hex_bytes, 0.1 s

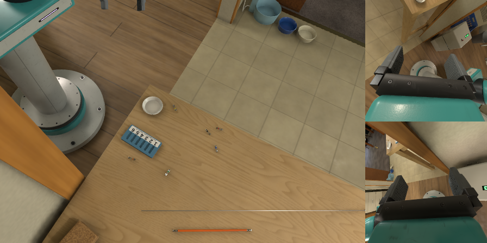R -516 624 208, 82 56 -13, -41 41 -82, 94. L -112 618 632, 4 69 -73, -91 -28 -31, 94. Camera 767, 8 91 41, 100 -9 0

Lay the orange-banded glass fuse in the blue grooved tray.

7FF8008007FF8008030008007FF800800800802620
